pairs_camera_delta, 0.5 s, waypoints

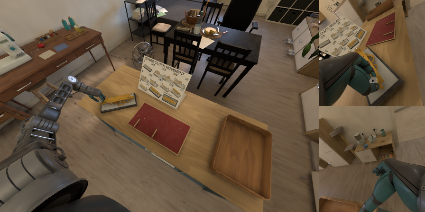R 503 527 257, 26 -37 89, 83 56 -1, 96, tips 15 -12 123, 21 106 124, 4 106 125, -13 107 122. L -469 -44 842, 0 52 85, -100 7 -4, 16, tips 19 -31 124, 23 -63 125, 5 -62 125, -10 -42 56. Base. Head 36 59. Camera 786, 0 -52 -85

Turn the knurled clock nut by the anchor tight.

R: position x=+0 y=+0 z=-1 | L: position x=+0 y=+1 z=-1 rotation rx=-0.4 ry=+4.0 rz=+6.3 grip=-15 thumb thumb_x=-6 thumb_y=-25 thumb_z=-9 index index_x=-2 index_y=+13 index_z=-5 middle middle_x=+0 middle_y=+10 middle_z=-4 ring ring_x=-1 ring_y=-1 ring_z=-1 | head pan=-0.1 tilt=+0.0
